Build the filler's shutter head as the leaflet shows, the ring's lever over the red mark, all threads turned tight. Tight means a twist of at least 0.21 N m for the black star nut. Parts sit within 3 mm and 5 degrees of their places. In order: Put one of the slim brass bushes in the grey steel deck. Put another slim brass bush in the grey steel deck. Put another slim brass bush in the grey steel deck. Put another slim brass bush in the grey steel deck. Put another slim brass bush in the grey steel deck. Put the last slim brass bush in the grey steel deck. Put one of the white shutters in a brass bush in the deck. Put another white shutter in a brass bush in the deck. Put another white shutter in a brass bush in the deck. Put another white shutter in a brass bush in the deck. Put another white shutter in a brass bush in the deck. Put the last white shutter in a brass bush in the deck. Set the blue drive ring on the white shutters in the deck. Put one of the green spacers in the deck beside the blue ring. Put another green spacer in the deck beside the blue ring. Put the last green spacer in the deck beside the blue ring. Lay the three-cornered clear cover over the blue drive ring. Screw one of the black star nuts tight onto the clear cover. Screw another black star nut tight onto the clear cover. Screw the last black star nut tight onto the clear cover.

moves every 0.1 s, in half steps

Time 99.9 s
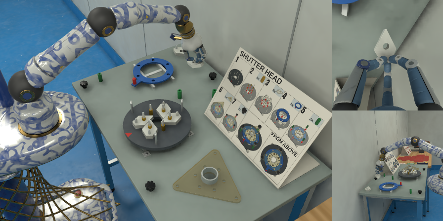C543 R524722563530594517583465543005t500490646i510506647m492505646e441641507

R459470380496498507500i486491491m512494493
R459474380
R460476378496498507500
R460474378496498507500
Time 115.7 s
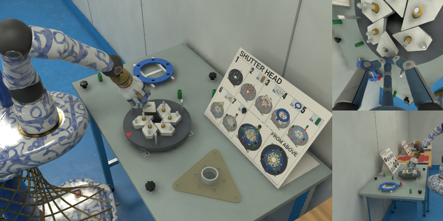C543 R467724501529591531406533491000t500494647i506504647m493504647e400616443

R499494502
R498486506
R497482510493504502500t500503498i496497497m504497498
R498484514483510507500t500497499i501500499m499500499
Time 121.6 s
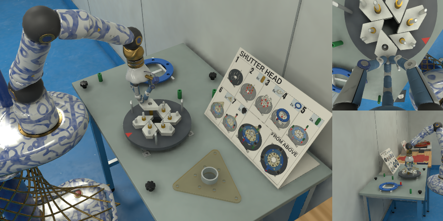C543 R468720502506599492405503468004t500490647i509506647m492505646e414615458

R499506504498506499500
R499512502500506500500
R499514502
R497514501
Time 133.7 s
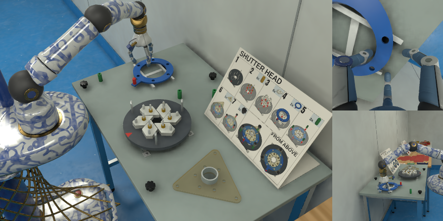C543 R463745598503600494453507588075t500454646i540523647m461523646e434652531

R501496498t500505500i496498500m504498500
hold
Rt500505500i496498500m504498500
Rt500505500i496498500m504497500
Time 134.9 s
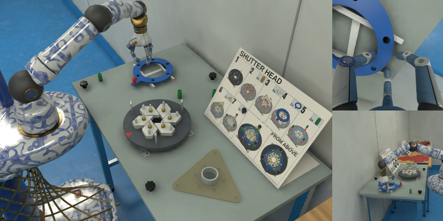C543 R464744598503600494455507589050t500461647i526515647m474515647e433652532

Ri496497500m504498500
Ri496498500m504498500
R500498500500502500500i495498500m504498500
R502498501i495498500m504498500
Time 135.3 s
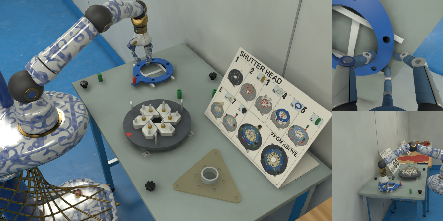C543 R464744598503600494456507590043t500461647i521512647m478513647e433653532

Ri496497500m504497500
R502500501500502500500i496497500m504497500
Ri496497500m504497500
Ri495498500m504498500
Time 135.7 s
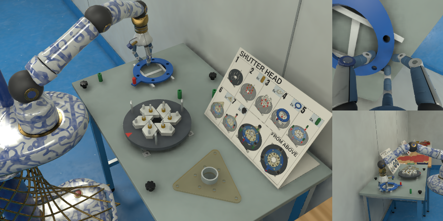C543 R464744598503600493457507590035t500461647i516509647m483509647e433653532

R500500500500502500500i495498500m505498500
Ri495497500m505498500
R502500501i495497500m505497500
R502500501500502500500i498499500m505497500
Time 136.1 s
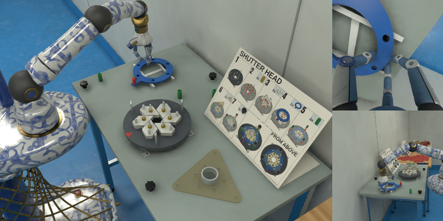C543 R464744598503600493458507591028t500461647i511507647m488507647e433653532

Rt500505499i493496496m506496497
Rt500524493i475485480m524486481
R503500499500502500500t500539482i462477459m537478459
R502498501t500545474i462476451m538476452
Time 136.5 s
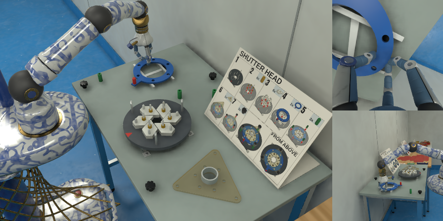C543 R465745598503600493459507591017t500464646i505505643m495505643e433654532

Ri462476451m537477452
Rt500544474i461475450m538476452
hold
Rt500543475
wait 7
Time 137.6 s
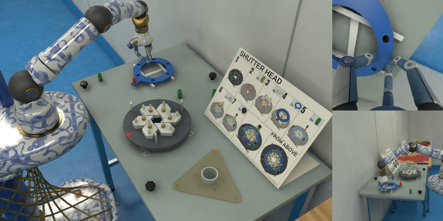C543 R465744598503600493460507591017t500465645i504505643m495505643e433654532

R500482500
R500468500
R499466497m537476453
R499472497
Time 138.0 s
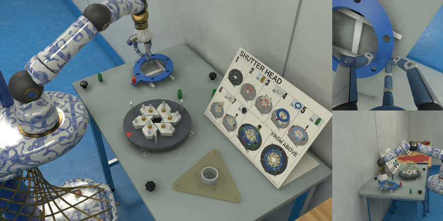C543 R465740598503600494460507591016t500465645i504505643m495505643e433651531

R501480498
R500490500
R500496500
hold
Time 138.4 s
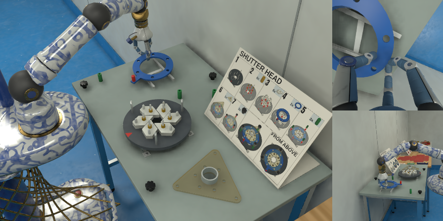C543 R465738598503600494460506591016t500465645i504505643m495505643e433650531

hold
hold
hold
hold
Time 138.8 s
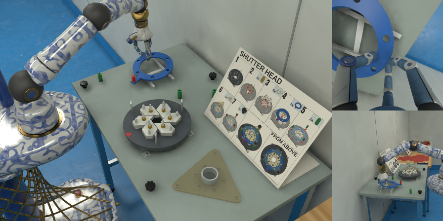C543 R465738598502600494460506591016t500465645i504505643m495505643e433650531

R499498497
hold
R501498498496500499500
R500498500
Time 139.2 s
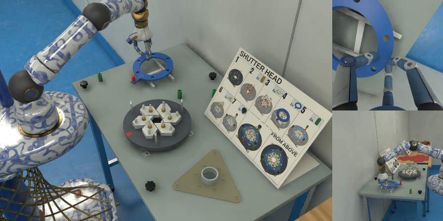C543 R465738598503600493460507591016t500465645i504505643m495505643e433650531

R500496500
R498480499
R499464497
R501448490
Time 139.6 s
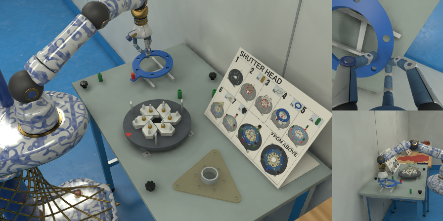C543 R465734598503600493460507591016t500465645i504505643m495505643e432649531

R502442480
R504448461498504499500
R508458444497506501500
R515468416495510503500
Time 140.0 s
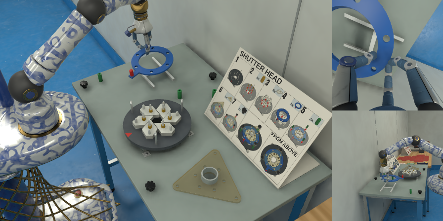C543 R466723589502600493463507592016t500465645i504505643m495505643e431640524

R519474390495512503500
R519476376495514503500e500444410
R521476370495514503500e495448410
R520478372495514503500e486454420
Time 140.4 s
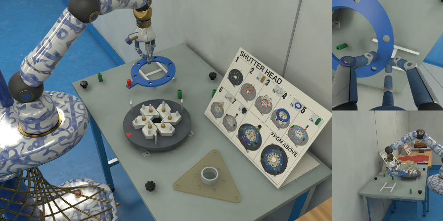C543 R470719566500600492471508595016t500465645i504505643m495505643e431628506

R520478372494514504500e478458426
R521478370492512504500
R521478370493512502500
R520478372493514502500
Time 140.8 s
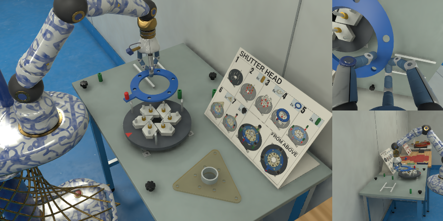C543 R474715535497599490481509598016t500465645i504505643m495505643e425619490

R519478376493514502500
R519484390492512504500
R515494408495512503500
R510518436495508503500
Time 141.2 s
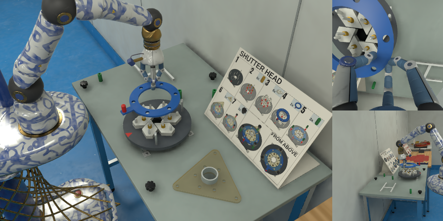C543 R478713513494599489490511599016t500465645i504505643m495505643e421615481

R507538458
R504538480
R500526494
R498512499i462475451
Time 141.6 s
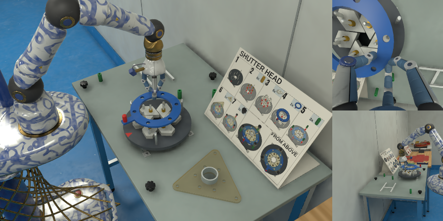C543 R478720510493599488490512599016t500465645i504505643m495505642e423617479

hold
R500498500
hold
R500498500
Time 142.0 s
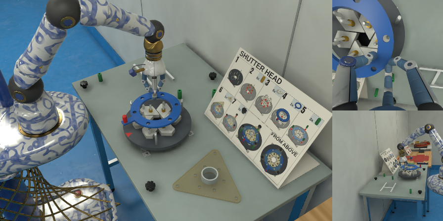C543 R478721510493599488490512599016t500465645i504505643m495505642e424617479

hold
hold
R499502502
R501506503496498501500
R501512503
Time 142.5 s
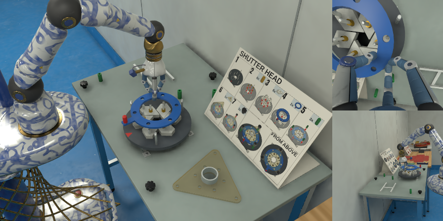C543 R478722510493599487490512599016t500465645i504505643m495505642e424618480

R500516500
R498518499
R500518500
R500516500
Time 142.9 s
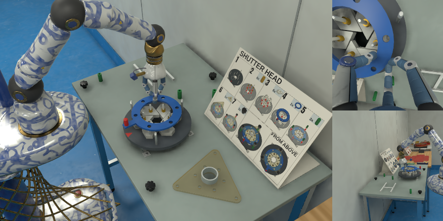C543 R478726510493599487489513599016t500465645i504505643m495505642e426620480

R500512500
R498510499
R498510499
R500510500
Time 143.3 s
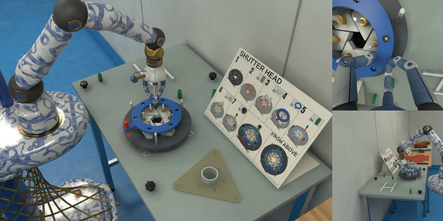C543 R478728510493599487490513599016t500465645i504505643m495505642e428621480

R500508500
R500510500
R500510500500500500500
R500508500
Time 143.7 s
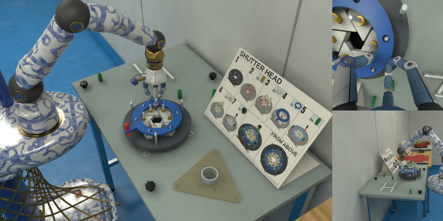C543 R478731510493599487489512599016t500465645i504505643m495505642e429622480

R500504500500500500500
hold
R498500499500500500500t500535483i467479465m531480467
Rt500513496i487491491m513492491
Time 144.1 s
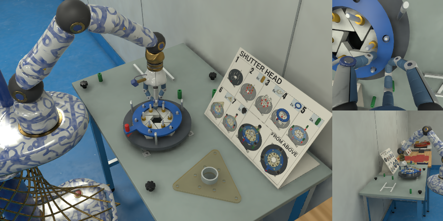C543 R478732510493599488490511599017t500465645i504505643m495505643e429622480

R500498500500500500500t500499500i500500501m501500500
Rt500499500i501500500m499500500
R501500498t500499499i501500499m499500499
Rt500499500i501500499m499500499
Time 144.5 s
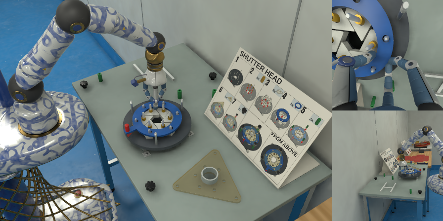C543 R478732510493599489489511599022t500462646i507507645m493507644e429622480

Rt500495500i506503500m494503500
Rt500488501i520510502m480510502
Rt500483501i530515502m469515503
Rt500489500m476512502
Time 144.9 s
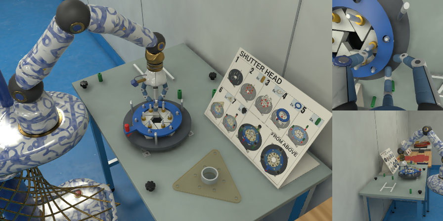C543 R478732510493599488490511599045t500453646i518512645m481513645e429622480

Rt500497500
Rt500502500
Rt500504500
Rt500504500
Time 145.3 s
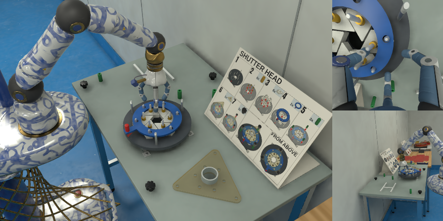C543 R478732510493599488490511599077t500448646i538522646m462522646e429622480

Rt500504500
Rt500504500
Rt500505500
Rt500505500
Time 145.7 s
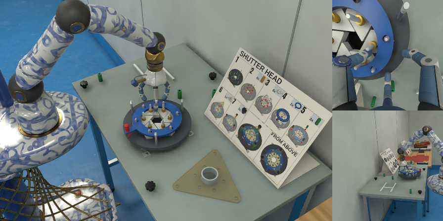C543 R478732510493599488490511599075t500452646i538522646m462522646e429622480

Rt500503500
hold
hold
hold
R500484500
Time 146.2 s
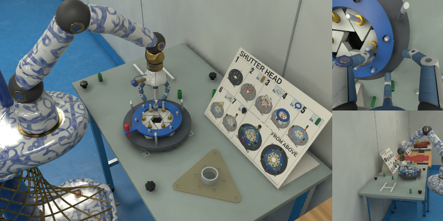C543 R478732510493599488490511599072t500456646i538522646m462522646e429622480

R500464500
R504436501
R515418505501502498500t500503500i498498500m502498500
R541430515502504494500t500508500i493496500m507496500
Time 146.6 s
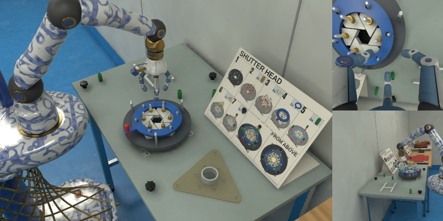C543 R480720510494599489490511599071t500456646i538522646m462522646e424618480

R571454527503506490500t500512500i490494500m510494500
R595482537506508487500t500512500i490494500m510494500e547536511
R608500542507510483500t500512500i490494500m510494500e558550517
R613508541508510482500t500501500i499499500m501499500e559558525
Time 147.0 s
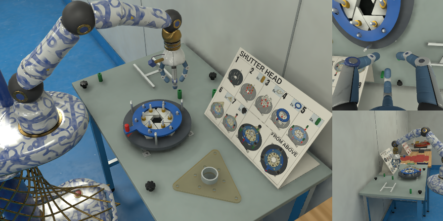C543 R502715518503600493498507600041t500472647i525515646m475515646e432625482

R614510543508508482500t500504499i495497499m505497499e557564531
R612510543508508482500t500502500i499499500m501499500
R612512543508510482500t500504500i497498500m503498500
R603518540508510482500i497498501m503498501
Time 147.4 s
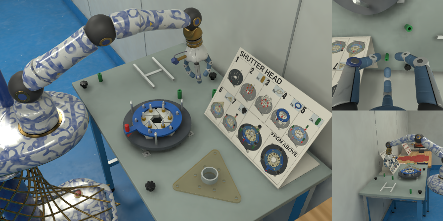C543 R526717528514599498505501600036t500475646i523513646m477513646e444640490

R588526533507508483500i499500500m501499500
R564540523504504487500t500506498i493496497m507496497
R542552514t500501500i499499500m502499500
R522544505t500503499i495497498m506497498
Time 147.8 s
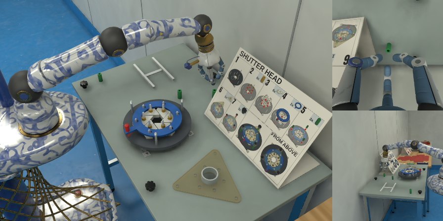C543 R538725532520598500507499600028t500478646i520511645m481511645e451655498

R508528502t500498501i502501501m498501501
R500514500t500498501
R500504500i502502502m497502502
Ri501501501
hold
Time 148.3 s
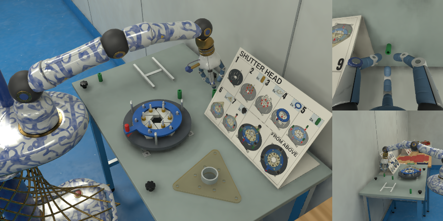C543 R538728532521598500507498600032t500476647i521512647m479512647e452657498

hold
R501512498
R503526499
R503534499
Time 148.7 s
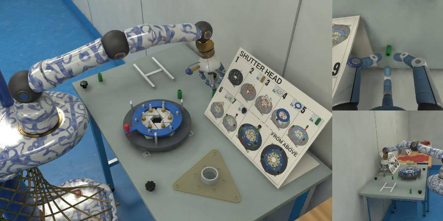C543 R538731532521598500507498600032t500476647i521512646m479512647e452658498

R504536499
R503534499
R503530499t500503500i498499500m503498500
R503524499t500505500i496497500m505497500
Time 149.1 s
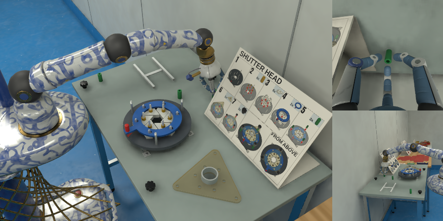C543 R539738532521598500507498600031t500477647i521512646m480512647e453662498

R502518501t500505500m505497500
R502508501t500505500i496497500m505497500
R500502500t500505500i496498500m505497500
Rt500505500i496498500m505497500
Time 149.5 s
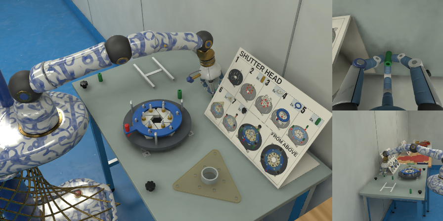C543 R539740532521598500507498600016t500484647i515509647m487508647e454663498

Rt500505500i495498500m505497499
Rt500501499i498499499m503499498
Rt500504498i494497497m507496496
R500498500t500507496i490494494m510494494
